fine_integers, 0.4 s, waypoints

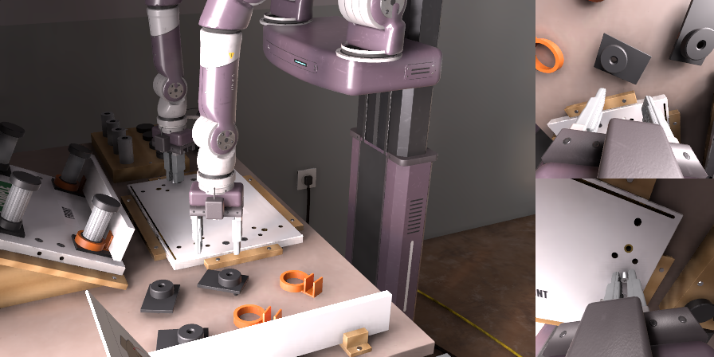R 376 -141 41, 0 0 -100, 48 -88 0, 13. L 409 251 60, 0 0 -100, 90 -44 0, 62. Base. Camera 772 1274 671, -38 -83 -40, -91 41 1
37567,-14113,4124,30434,7705,-84,1304,40937,25139,5976,26648,16569,-51,6170,0,0,0

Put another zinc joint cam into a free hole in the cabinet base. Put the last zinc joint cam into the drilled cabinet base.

37515,-14114,4041,30439,7701,-91,2604,46278,34479,6542,20020,24170,16,6170,-8,-8,1
